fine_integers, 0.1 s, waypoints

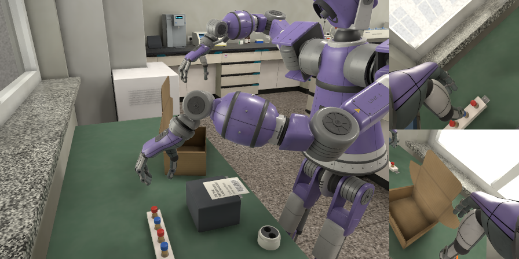R 285 -465 1194, 0 1 -100, 100 -6 0, 80, tips 15 -1 124, 21 94 126, 4 94 125, -12 95 122. L 613 -22 1059, 0 0 -100, -93 36 0, 39, tips 15 -21 124, 21 -74 125, 4 -75 125, -12 -75 122. Base. Camera 808 583 1455, -41 -83 -39, -90 45 -1
28477,-46515,119381,-22871,-21487,-93,7988,1494,-88,12411,2101,9413,12572,401,9386,12530,-1248,9480,12167,61291,-2177,105886,17747,-25891,32,3851,1546,-2086,12407,2090,-7424,12539,415,-7451,12511,-1236,-7479,12170,0,0,0

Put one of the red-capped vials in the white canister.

26337,-52048,112736,-23153,-21226,-83,7952,1515,-116,12445,2096,9431,12569,399,9373,12531,-1255,9448,12164,62180,-3860,99678,16468,-26798,41,3953,1541,-1968,12415,2089,-7500,12544,413,-7380,12517,-1238,-7459,12169,2,2,4
